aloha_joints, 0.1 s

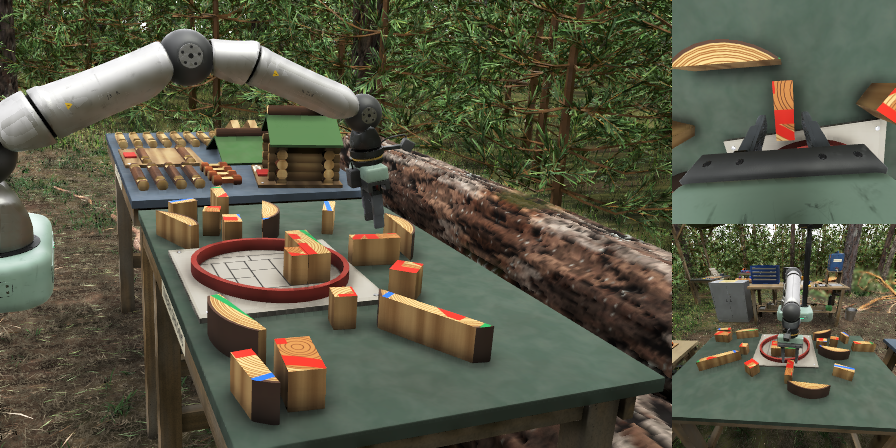R joints -5 60 -9 53 8 58 2, 771 17 100, 17 -1 -99, -8 -100 0, 50. Torso joints 531. Base. Camera 170 -1289 497, 35 89 -28, 93 -36 4
[-0.095, 1.043, -0.154, 0.920, 0.136, 1.018, 0.043, 0.45, 0.531, 0.000, 0.000, 0.000]

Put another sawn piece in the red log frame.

[-0.099, 1.056, -0.163, 0.899, 0.138, 1.024, 0.073, 0.45, 0.531, 0.000, 0.000, 0.000]
